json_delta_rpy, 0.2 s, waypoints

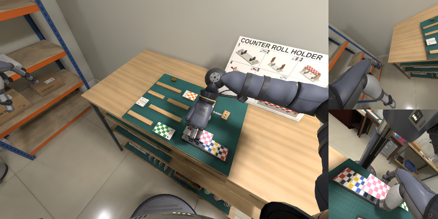R 386 -154 78, -4 1 -100, -82 57 4, 51, tips 15 13 125, 24 79 125, 6 79 125, -10 42 56, -22 42 51. L 449 414 271, 0 0 -100, -100 0 0, 96, tips 15 12 123, 23 -106 124, 6 -106 125, -10 -40 67, -21 -39 60. Base. Head -3 51. Camera 126 -4 560, 63 -4 -78, -6 -100 0

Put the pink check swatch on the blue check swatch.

{"right": {"position": {"x": 0.3, "y": 1.1, "z": -3.1}, "rotation": {"roll": 0.0, "pitch": -0.5, "yaw": 0.0}, "grip": 0.38, "thumb": {"thumb_x": 0.8, "thumb_y": 12.0, "thumb_z": -1.1}, "index": {"index_x": -0.9, "index_y": -5.6, "index_z": -0.1}, "middle": {"middle_x": -0.3, "middle_y": -5.8, "middle_z": -1.0}, "ring": {"ring_x": -0.5, "ring_y": -0.5, "ring_z": 0.5}, "little": {"little_x": 0.5, "little_y": -0.4, "little_z": 0.3}}, "left": {"position": {"x": 0.1, "y": 0.2, "z": 0.0}, "thumb": {"thumb_x": -0.1, "thumb_y": -0.3, "thumb_z": 0.1}, "index": {"index_x": -0.6, "index_y": -0.1, "index_z": 0.0}, "middle": {"middle_x": -0.4, "middle_y": 0.0, "middle_z": 0.0}, "ring": {"ring_x": 0.0, "ring_y": -0.2, "ring_z": -0.2}, "little": {"little_x": -0.4, "little_y": -0.1, "little_z": 0.2}}}
